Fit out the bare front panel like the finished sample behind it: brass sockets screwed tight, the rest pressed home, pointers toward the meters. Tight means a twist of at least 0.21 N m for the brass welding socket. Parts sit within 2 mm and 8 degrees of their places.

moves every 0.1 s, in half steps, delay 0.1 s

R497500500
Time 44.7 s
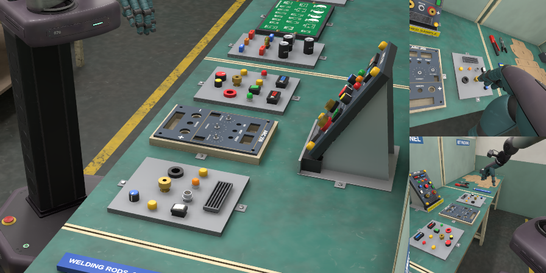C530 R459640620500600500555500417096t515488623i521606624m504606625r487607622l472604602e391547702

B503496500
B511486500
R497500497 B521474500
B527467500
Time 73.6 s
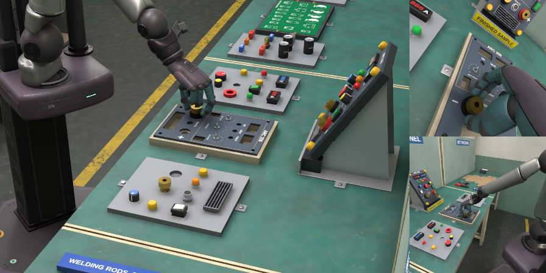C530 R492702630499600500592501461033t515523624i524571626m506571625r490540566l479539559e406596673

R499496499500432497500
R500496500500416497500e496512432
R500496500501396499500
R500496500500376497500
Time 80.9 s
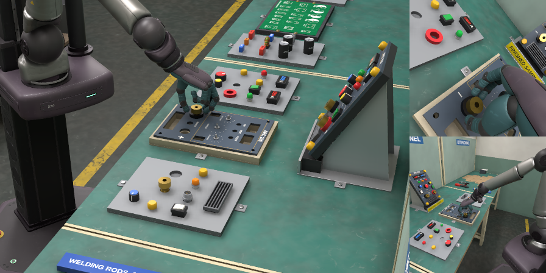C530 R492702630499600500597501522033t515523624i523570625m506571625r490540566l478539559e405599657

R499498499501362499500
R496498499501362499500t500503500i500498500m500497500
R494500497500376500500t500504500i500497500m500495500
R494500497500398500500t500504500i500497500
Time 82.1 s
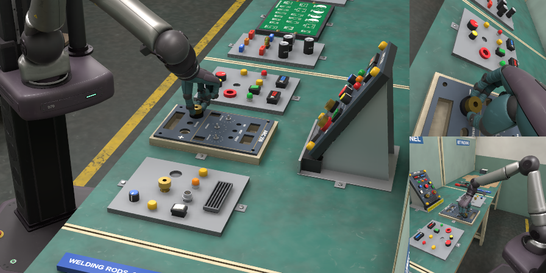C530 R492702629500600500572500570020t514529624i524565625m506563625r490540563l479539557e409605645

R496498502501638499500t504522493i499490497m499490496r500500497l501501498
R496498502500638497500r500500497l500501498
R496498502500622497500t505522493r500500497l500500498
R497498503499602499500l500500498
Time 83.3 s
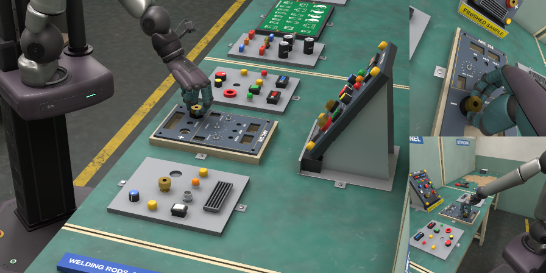C530 R491702629500600501573501432019t515530624i524565625m505562624r490542557l478542551e410596683

R501498501497586500500
R501498501497600500500
R503498500497614500500e584544580
R501498499497628500500
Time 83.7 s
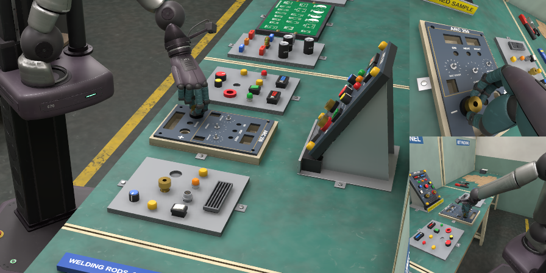C530 R491702630500600502537502407019t515529624i524565625m505562624r490542556l478542551e416599692

R501498499497636500500
R501498499497638500500i498490497m501493497r500501499
R503498500497638500500
R501498499497638500500
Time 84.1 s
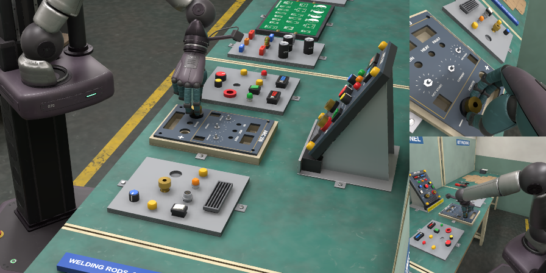C530 R492702630501600501457501410019t514529624i524564625m506562624r490543556l478542551e436611703

R501498499499638501500
R501498499500628500500t507523492
R501498499501610501500
R500498497501582501500
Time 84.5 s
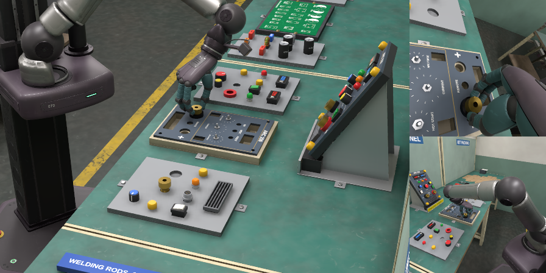C530 R492702630501600500412501452019t514529624i524564625m506563624r490543556l478542551e448621700

hold
R498498496500524500500
hold
hold
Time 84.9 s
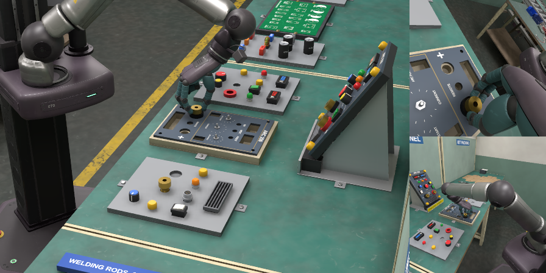C530 R492702630500600500402500479019t515529624i524565625m506563624r490543556l478542551e454627694

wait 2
R497496497t503511497i499495499m500496499
R497494497499496501500t501500500i500499500m500499500
R497494497499476501500t500498500i500502500m500502500
R497496497500452500500t500496500i500504500m500504500
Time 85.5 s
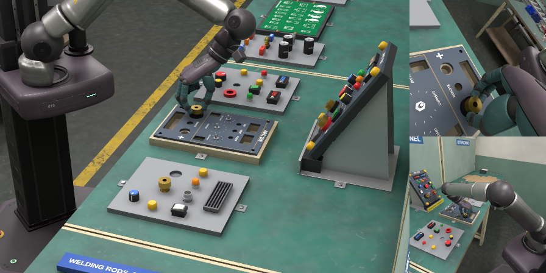C530 R492702630500600500403500477023t514527624i524565625m506564625r490543556l478542551e454626695

R497496500499418499500t500497500i500505500m500505500
R496498502500392500500i500502500
R497496503500374500500t500498500r500500501
R499498501499364501500t501499500i500501500m500502500r500499502l500498504
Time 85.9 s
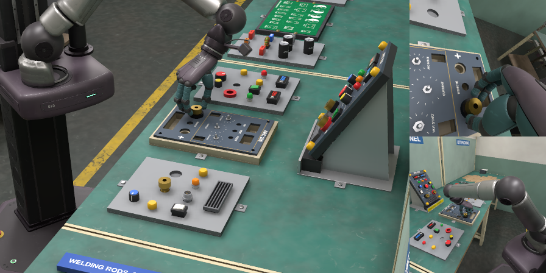C530 R492702629500600500421501439030t514524624i524569625m506568625r490543556l478542551e448621699

R499498501497360500500t501499500i500501500r500497503
R499500504497360500500r500499504l500499502
R499500504499360499500m500501500r500499503l501499503
R499500504500362500500r500500503
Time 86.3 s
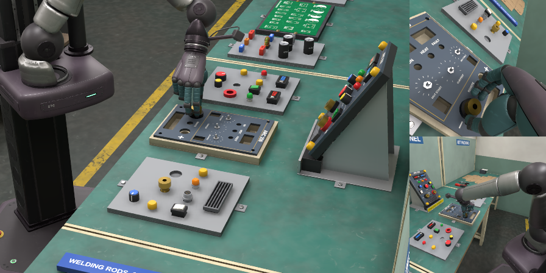C530 R492702629500600500493500400032t515523624i524570625m506570625r490541560l478540555e427605700

R499498504499372499500l501499503
R499498504499384499500r500500502
R497498503499396499500r500500502l500500502
R499496501499412499500r500500502
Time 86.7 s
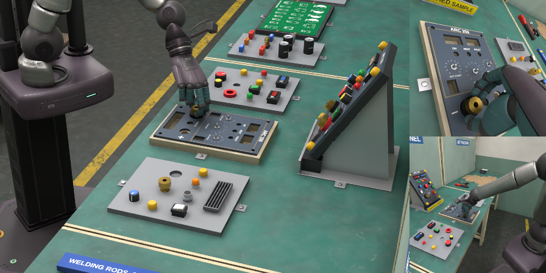C530 R492702630499600501550501414032t515523624i524570625m506571625r490541563l479538558e416599692

R499494499499424499500r500500502e452486429
R499494499497432497500r500500502
R499496499499434499500e465496436
R497496497499434499500l500500501e470498436
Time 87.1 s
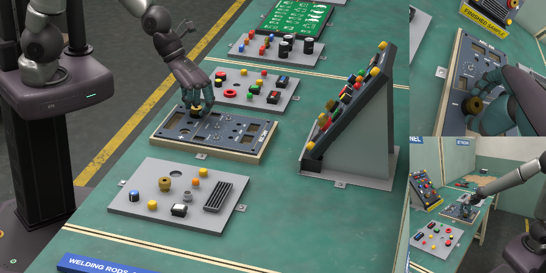C530 R492702630499600500582501442032t515523624i524570625m506571625r490541565l479539559e408596680

R499496499500432497500
R499496499500432497500
R499496499500430497500e484508435
R500496500500414497500
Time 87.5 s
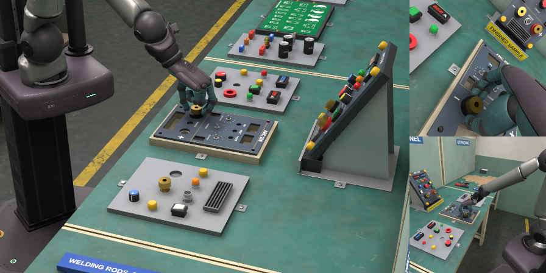C530 R492702630499600500598501480032t515523624i524570625m506571625r490541566l478539560e403596667

R500496500501394499500
R500496500501376499500
R499496499500366497500
R496498499500362497500
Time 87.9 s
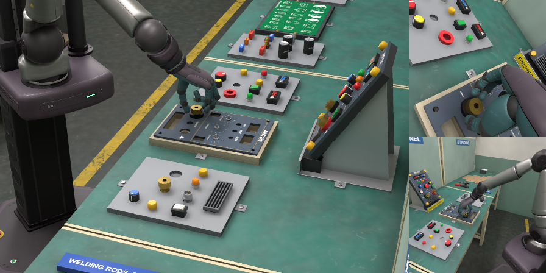C530 R492702630499600500592501540032t515523624i524570625m506571625r490541566l478539560e405601652

R496498499501362499500t500503500i500498500m500497500
R494500497500376500500t500504500i500496500m500495500
R494500497501398501500t500504500
R496500499501430501500t500504500i500496500m500495500
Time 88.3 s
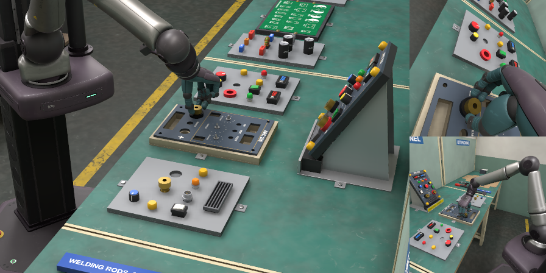C530 R492701630501600500545500589026t515526624i524567625m506566625r490541566l478539560e412610638

Rt500499500i500496500m500495500
R497500500500502500500i500496500m500498500
R497502500499538501500t499502500i499500500
R496502499500576500500t500512497i499497499m500496498r500500499l501501498e466460545
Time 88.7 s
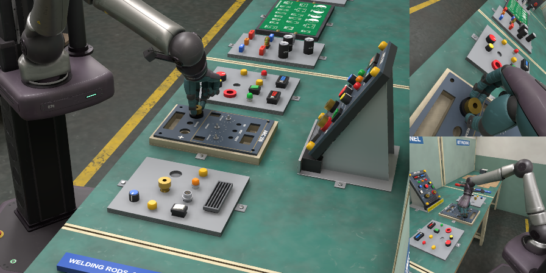C530 R492702630500600500537500593024t515525624i524564625m506564625r490541566l478539560e414612637

R496500499500604500500t501520495i499493498m499491497r500500497
R497498500500624500500t503523493i499490497m499489496l501500497
R497498500500634500500m499489496r500500497l501500497
R497498500499638499500t504522493i498489497r500500497
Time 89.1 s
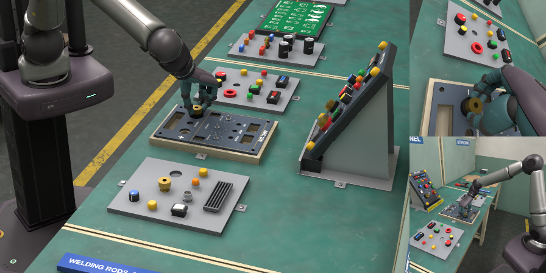C530 R492702630499600500583500555019t514528624i524563625m506563625r490541563l479539557e407603648

R496498502499636499500l500500498
R496498502499620499500r500500497l500500498
R496498502500598497500l500500498
R496498502500580497500
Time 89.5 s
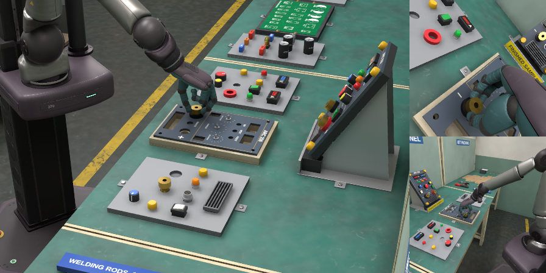C530 R492702630499600500600501490019t514529624i524563625m505563625r491540559l479539554e403597664

R496498502499570499500m500489495r499501498l500501498
R496498502499566499500
R499498501499566499500e527498570
R499498501500564500500i498488496r500501498l500501499
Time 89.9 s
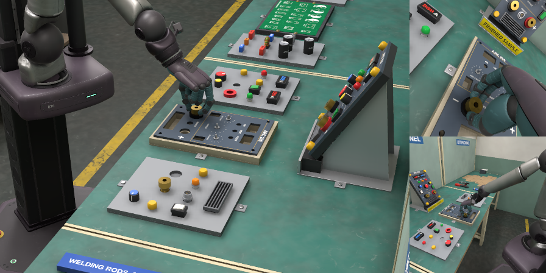C530 R492702630500600501589500454019t515529624i524564625m505563625r490541557l479540552e406596675

R499498501500564500500e533504567
R497498500499568501500
R497500500499576501500
R497498500496586502500
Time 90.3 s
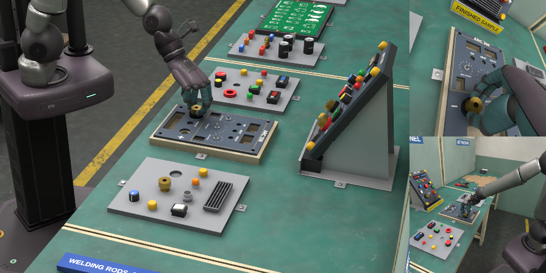C530 R492702630501600502570501428019t515529624i523563625m505563625r490542556l478541551e409596682

R497498500496598502500
R497498500496614502500
R497496500496626502500
R499496501499634501500
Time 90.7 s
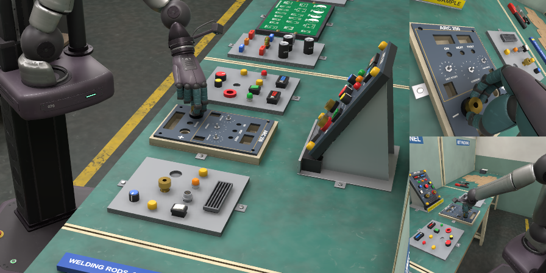C530 R492702630501600501514501401019t515529624i523563625m505562625r490542556l478541551e423603699

R499496501499636501500
R499498501499638501500
R497498503499638501500t502522492m500490496r500501500
R497498503500638503500
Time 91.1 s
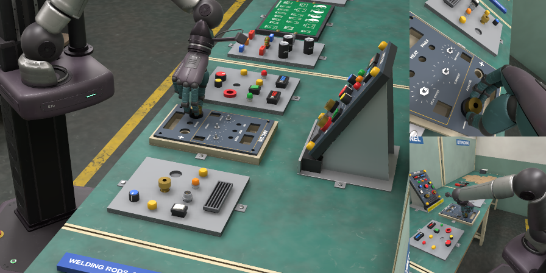C530 R492702630501600500442501418019t515528624i523563625m505562625r490542556l478541551e441615705

R497498503501630501500
R499498501503612503500
R497498503501584501500
R497498503501550501500
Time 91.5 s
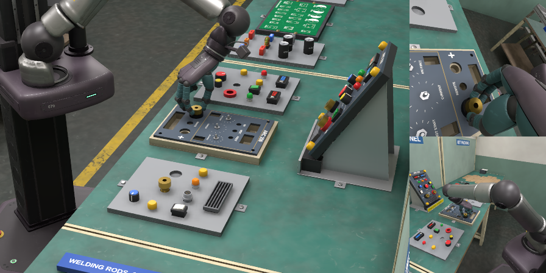C530 R492702630501600499405501469019t514528624i523563625m506563625r490543556l478541551e453626698

hold
Rt503516496i499492498m500493498l500501499
Ri499492497
Rt503519495i499491497m500492497
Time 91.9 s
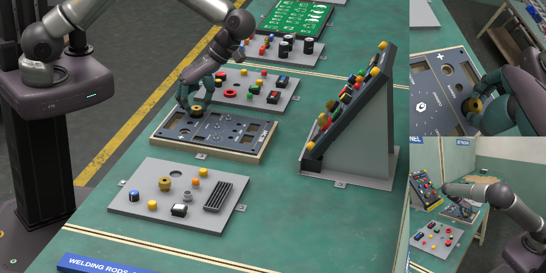C530 R492702630500600500402500479020t515528624i524563625m506562625r490543556l478542551e455628696

Rt502516495i499492497m500494497
hold
Rt501509498i499496499m500496499
R497496500t500501500i500499500m500499500
R497494500500490500500t500498500i500502500m500502500
R499496501500468500500t500496500i500504500m500504500
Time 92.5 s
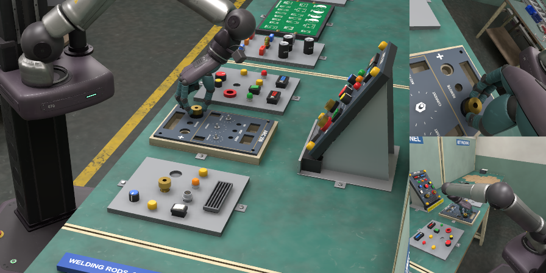C530 R492702630500600500402500478023t515526624i524564625m506564625r490543556l478542550e455628696

R499496501500436500500t500495500i500506500m500507500r500499502l500499501
R497496500500404500500i499506500m500507500l500499503
R497498500500378500500t500499500i499503500m500504500r500498506l501498506
R497498500499364501500r500499504l501499504
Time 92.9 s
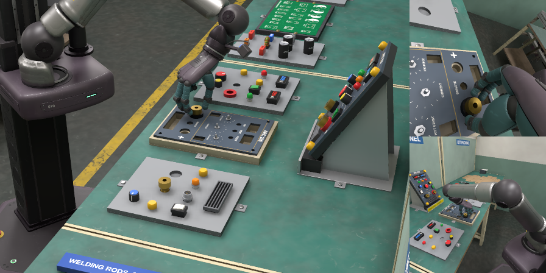C530 R492702630500600500416501446033t515522624i524570625m506571625r490542558l478541552e450623700

R499498501497358500500
R499498501497358500500r500500502l500500502
R497500503500356500500
R497500503500356500500r500500502
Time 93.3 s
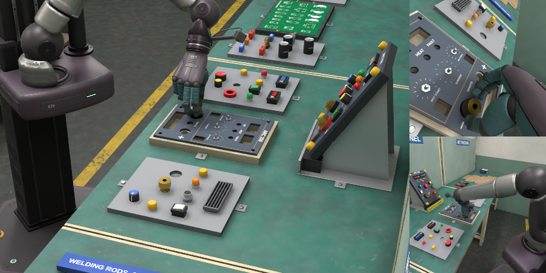C530 R492702629500600501486500401033t515523624i523570625m506571625r490541563l478540557e430607703

R499500504499364499500r500500502l500500502
R499500504499382499500r500500502
R497498503499398499500r500500502
R499496501499410499500l501499501
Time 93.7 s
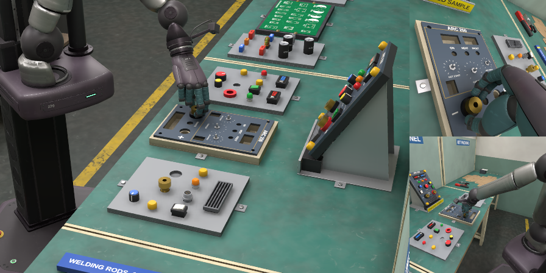C530 R492702630499600501552501415033t515523624i523570625m506571625r490541565l478540559e415598691

R497496500500420497500r500499501
R499494499498428496500e456488427
R497496497500432497500
R497494497499434499500e470498436
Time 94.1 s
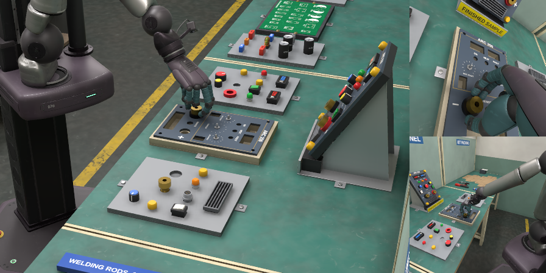C530 R492702630499600501580501440033t515523624i523570625m506571625r490540566l479539560e409596681

R497496497499432499500
R499494499499430499500
R500496500500428497500
R500496500500426497500
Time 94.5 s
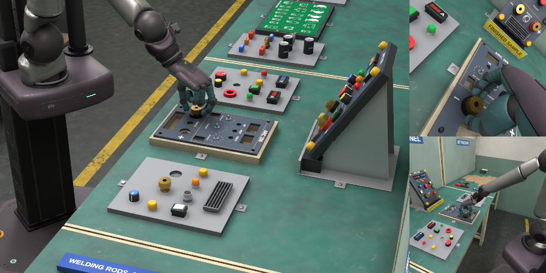C530 R492702630499600500597501477033t515523624i523570625m506571625r490540566l479539560e404596668

R500496500500410497500
R499496499500390497500e511528411
R499496499501372499500
R497498500501362499500
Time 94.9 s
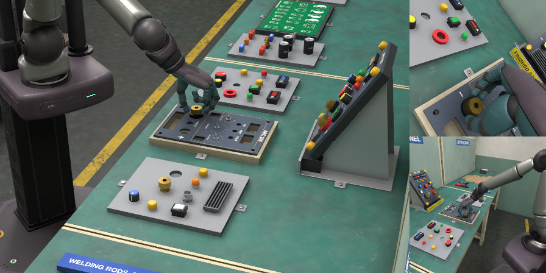C530 R492702630499600499595501531033t515523624i523570625m506571625r490540566l479539560e404600654

R497498500501358499500
R496500499501356499500t500502500i500498500m500498500
R494500497500370500500t500505500i500496500m500495500
R494502497500390500500i500496500
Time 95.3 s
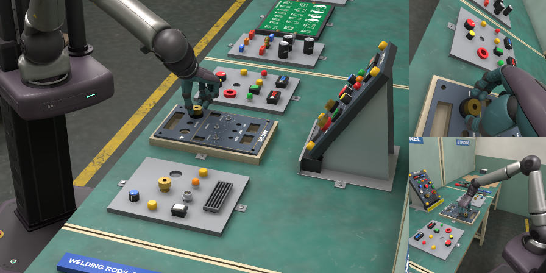C530 R492702630501600500546500589029t515524624i523569625m506569625r490540566l479539560e412610639

R494502497500424503500t500505500i500495500m500495500
Rt500499500i500495500m500495500
R497500500499482501500i500495500m500495500
Rt500508498i500498499m500498499
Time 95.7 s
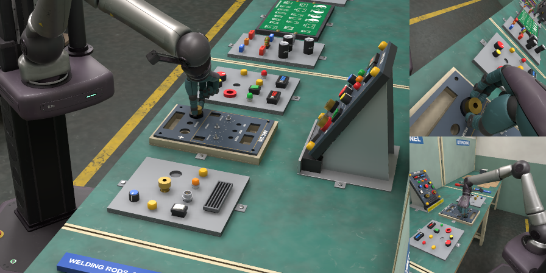C530 R492702630500600500515500599024t515525625i524564626m506564626r490540566l479539560e418615635

Rt501519495i499493498m500493497r500500498l500500498
Rt502528490i498488495m500489494r500500497
R497500500500516500500t502527490i498486495m500487494r500500497l501500497
R497500500500540500500t502527490m500486494r500500497e482478519
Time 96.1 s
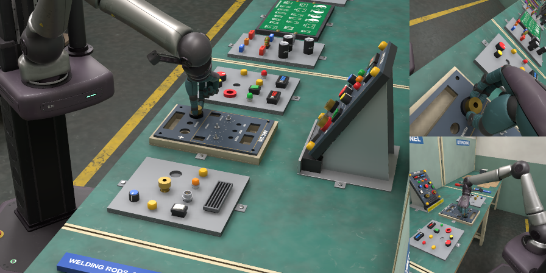C530 R492702630500600500515500599019t516529624i524564625m506563625r490540564l479539558e418615635

R497498500500576500500r500500497l501501497
R499498501500606500500r500500497
R497498500500628500500t504527490r500500497l500500498
R497498500501638499500r500500497l500500498
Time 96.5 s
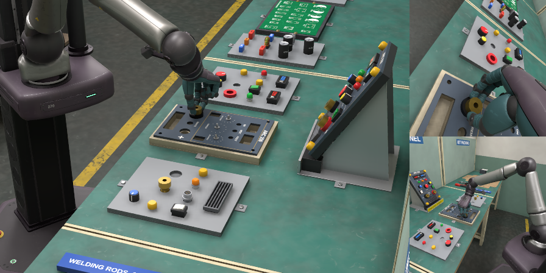C530 R492702630499600500561501579019t514529624i524563625m507563625r491540560l479540554e411607642

R497500500500642497500
R497500500499642499500
R497498500499628499500t505527490r499501499l500501498
R496498499499608499500
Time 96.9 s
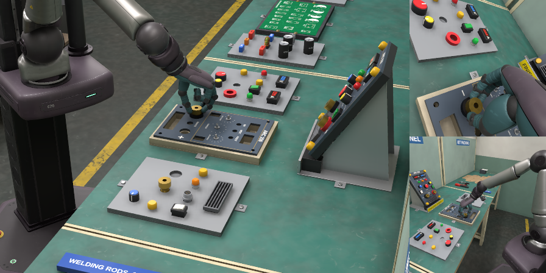C530 R492702630499600500597501523019t514529624i524562625m507563625r491540558l479540553e404600654

R496500499500590497500
R497500500499578499500t506527490r500501499l500501499
R497500500499572499500
R496500502499568499500
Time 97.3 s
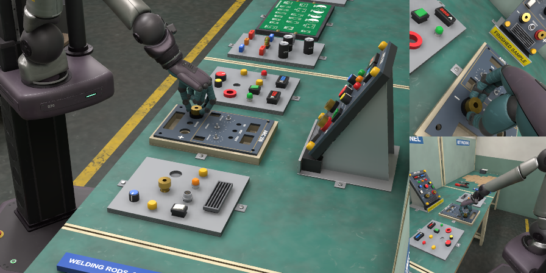C530 R492702630500600500595500468019t515529624i524563625m507563625r490541557l478541551e404596670

R496500502500566500500r500502499e526500572
R496500502500564500500
R497500500500566500500e533506567
R497500500499572501500
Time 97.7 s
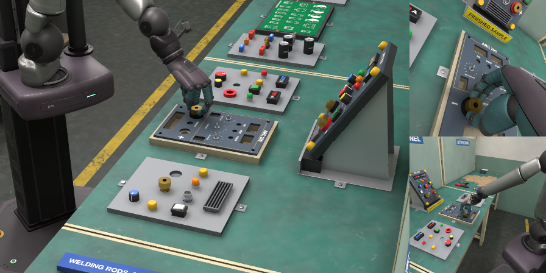C530 R492702630501600501577500437019t515529624i524563625m507564625r490543556l478542551e409596681

R497500500499578501500
R497498500497582503500
R497498500496582502500
R497498500496578502500
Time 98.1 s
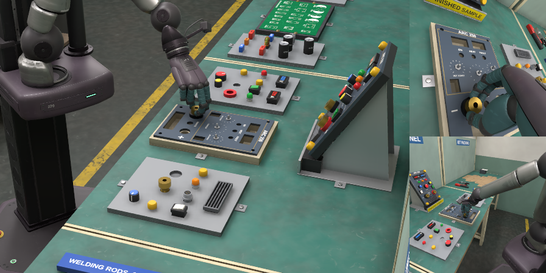C530 R492702630501600501544501410019t515529624i524563625m507563625r490543556l478542551e416599693

R497498500497558500500e542524540
R497498500499536501500
R497498500
hold
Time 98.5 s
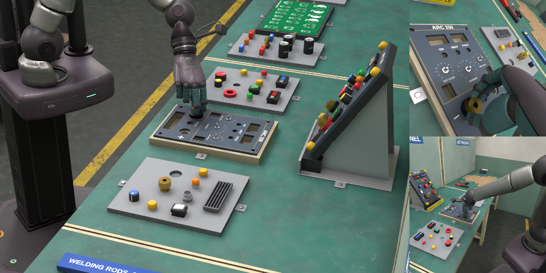C530 R492702630500600500520500402019t514529624i524563625m507564625r490543556l478542551e421602698

hold
hold
R497498500500516500500t507527490m498486494
R497498500500530500500
R497498500500544500500
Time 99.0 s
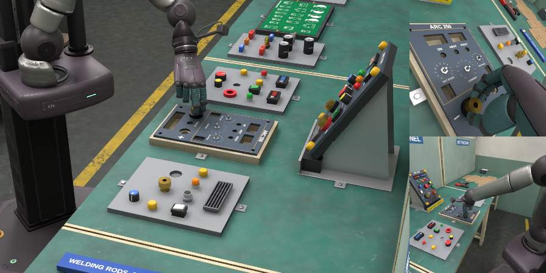C530 R492702630500600500516500401019t515529624i524563625m506563625r490543556l478542551e423603699

R497498500500548500500
R497498500500550500500
R497498500500548500500
R497498500500536500500
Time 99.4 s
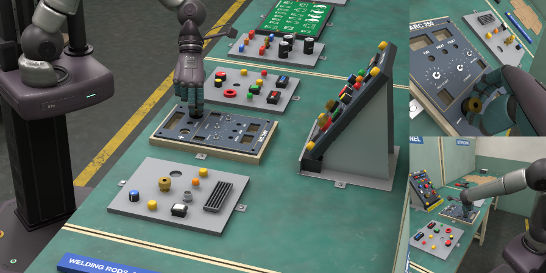C530 R492702630500600500490500400018t514529624i524563625m505563625r490543556l478542551e429607702

hold
hold
hold
hold
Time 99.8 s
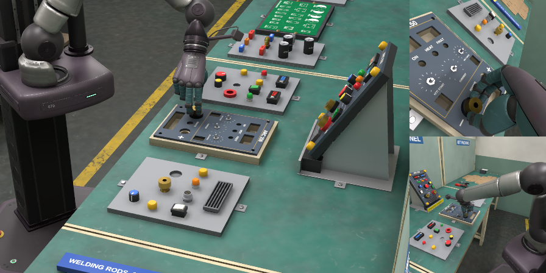C530 R492702630500600500479500402018t514529624i524563625m505563625r490543556l478542551e431608702

R496498502500520500500
R496498502500536500500
R497498500500550500500t509527490m500488495
R497498500500552500500
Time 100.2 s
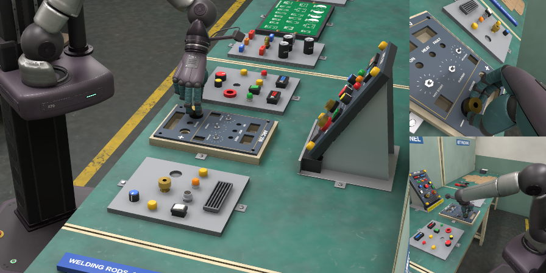C530 R492702630500600500472500404018t514529624i524563625m505563625r490543556l478542551e433609703

R496498502500540500500
hold
hold
hold
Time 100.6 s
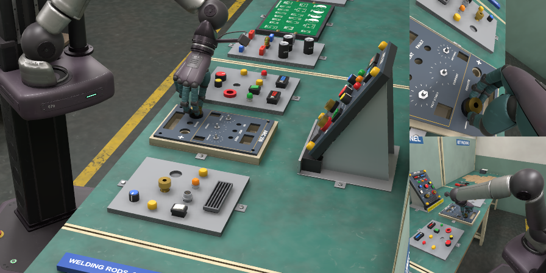C530 R492702630500600500451500413018t513529624i525562625m505564625r490543556l478542551e438613703

Rt511528490i497487496m500486494
hold
R497498500500500500500
hold
Rt512528489
